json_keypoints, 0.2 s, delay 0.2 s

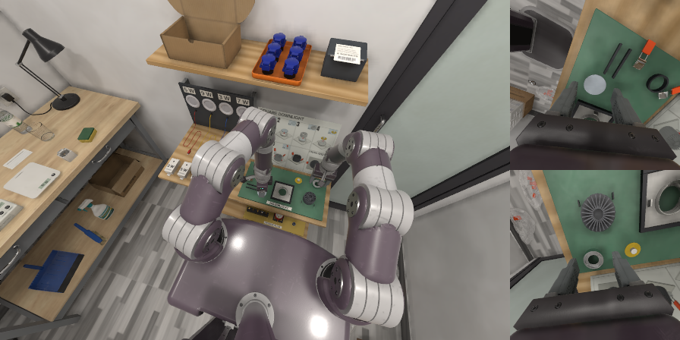R 511 -149 936, -1 0 -100, -1 100 0, 62. L 398 112 907, 0 0 -100, 96 28 0, 62. Base. Camera 9 20 1763, 49 16 -86, 31 -95 0
{"right": {"points": [512.0, -149.6, 1055.6, 511.4, -190.5, 935.5, 510.7, -108.5, 935.6]}, "left": {"points": [397.5, 112.6, 1027.0, 437.2, 123.9, 907.1, 358.5, 101.1, 906.9]}, "base": [0.0, 0.0, 0.000]}

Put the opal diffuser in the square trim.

{"right": {"points": [530.4, -157.1, 1039.5, 531.2, -198.3, 919.6, 530.5, -116.3, 919.4]}, "left": {"points": [398.2, 111.3, 1024.0, 438.6, 122.0, 904.3, 359.8, 99.5, 903.7]}, "base": [0.1, 0.0, 0.000]}
